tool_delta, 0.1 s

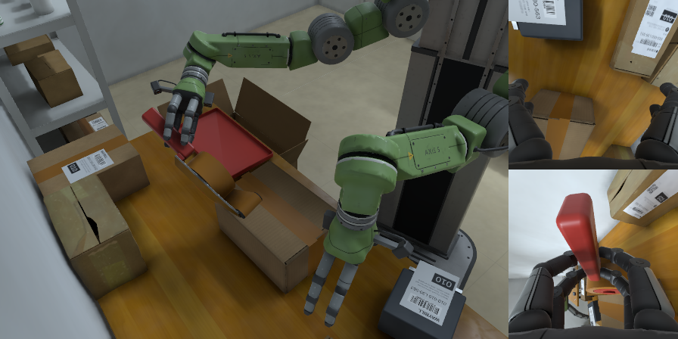R -202 528 658, -19 33 -92, -19 91 37, 15, tips 18 -18 146, 18 13 145, -18 16 145, -18 -16 146. L 112 633 386, -5 100 -6, -55 -8 -83, 126, tips 19 97 130, 18 -95 133, -18 -97 132, -18 96 133. Base. Camera 1536, -5 69 73, 100 7 0

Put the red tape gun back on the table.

R508493481474491490485t500528486i500466479m500462478r499539475 L511483498488498472500t500488510i500512508m500512508r500488508 B500500500
